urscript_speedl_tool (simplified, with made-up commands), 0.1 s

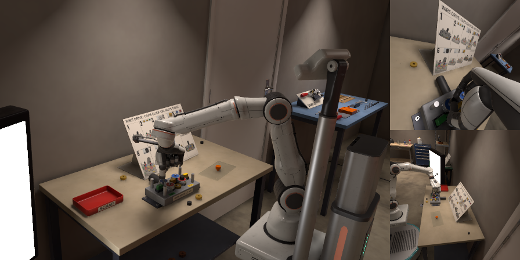R -90 704 1354, 0 100 0, 14 0 99, 3, tips 24 49 155, 26 82 157, 9 64 89, -14 60 80, -31 59 73. Base. Camera 794, 2 34 94, 100 -6 0

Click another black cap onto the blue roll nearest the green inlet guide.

speedl(in_tool([-0.011, -0.003, 0.019, 0.00, 0.00, 0.00]), a=5)
rq_move(255)
set_thumb([0.000, 0.000, 0.000])
set_index([0.009, -0.010, 0.000])
set_middle([0.000, 0.000, 0.000])
set_ring([0.000, 0.000, 0.000])
set_little([0.000, 0.000, 0.000])
set_base([0.000, 0.000, 0.00])
